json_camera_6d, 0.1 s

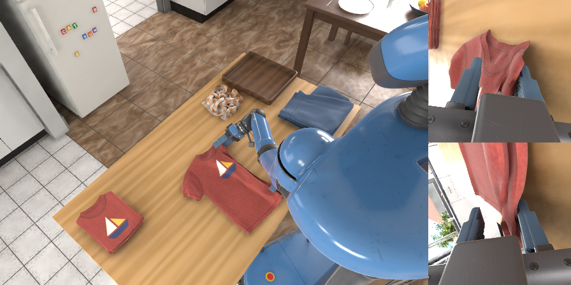R 254 197 1306, -61 79 5, 38 24 89, 46. L 22 14 1451, -77 58 27, 43 16 89, 46. Base. Camera 1213, -2 -60 -80
{"right": {"position": [0.254, 0.197, 1.306], "rotation": [-0.698, -0.560, 0.447, 0.382, 0.236, 0.893], "gripper": 0.046}, "left": {"position": [0.022, 0.014, 1.451], "rotation": [-0.471, -0.800, 0.373, 0.428, 0.162, 0.889], "gripper": 0.046}, "base": [0.000, 0.000, 0.000]}

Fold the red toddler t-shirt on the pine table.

{"right": {"position": [0.263, 0.190, 1.310], "rotation": [-0.698, -0.561, 0.445, 0.388, 0.226, 0.893], "gripper": 0.045}, "left": {"position": [0.033, 0.006, 1.454], "rotation": [-0.465, -0.804, 0.370, 0.437, 0.155, 0.886], "gripper": 0.046}, "base": [0.000, 0.000, 0.000]}
